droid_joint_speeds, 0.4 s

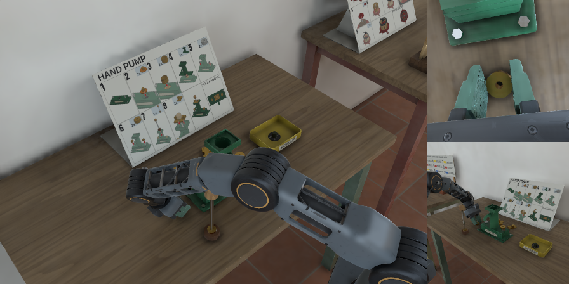R joints -2 65 61 -31 71 128, 615 -72 24, -19 -50 -84, -93 36 0, 28. Torso joints 484. Camera 161 577 1009, 34 -64 -69, -88 -47 0

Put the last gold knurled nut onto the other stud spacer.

[0.10, -0.44, 0.48, -0.15, -0.23, -0.27, 1.00, 0.000]
